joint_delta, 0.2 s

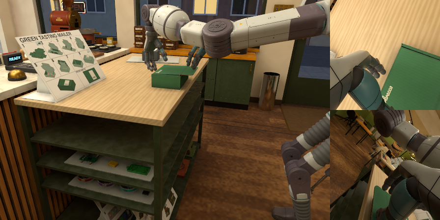R joints 86 46 -67 113 88 -39 -36, 670 20 972, 28 35 -89, 4 93 37, 50, tips 21 23 153, 30 93 155, 6 93 155. L joints 100 12 -59 57 61 -101 6, 854 33 969, -49 30 -82, -69 44 57, 97, tips 21 1 153, 30 -116 155, 6 -117 155. Torso joints 448. Base. Camera 446 1262 1240, 27 -88 -39, -96 -29 1

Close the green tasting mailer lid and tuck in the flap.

R500500500500501500499501t500500501i500500500m500500500 L499496494497501501473499t500500500i500500500m500500500 B500500500
